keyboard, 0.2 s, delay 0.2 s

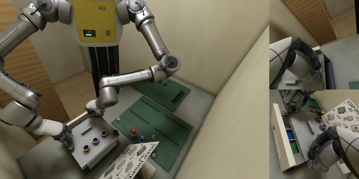R -324 620 299, -2 100 -1, 100 2 -3, 34, tips 14 25 134, 26 75 135, 6 75 135, -11 44 67. L -184 619 445, 2 100 0, 94 -2 -35, 34, tips 15 -26 134, 25 -77 135, 7 -75 136, -11 -44 67. Base. Camera 752, 4 67 74, 100 -6 0

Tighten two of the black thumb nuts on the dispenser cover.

R> q22 x1 L> w1 q22 x1
